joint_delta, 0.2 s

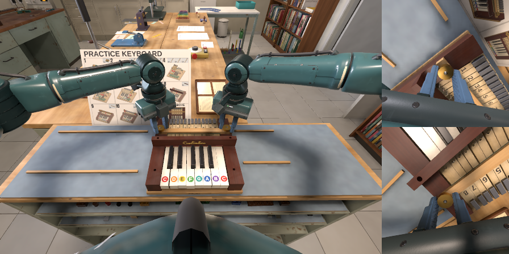R joints 98 28 -108 87 97 -76 83, 512 -125 93, 1 0 -100, 44 90 0, 28. L joints 87 27 -90 85 87 -88 -82, 507 105 95, -1 0 -100, 63 -78 -1, 28. Torso joints 357. Base. Head 0 45. Camera 110 0 488, 71 0 -70, 0 -100 0

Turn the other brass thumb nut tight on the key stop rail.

R504500493500505505781492 L501500499498500502215491 B500500500 E500500
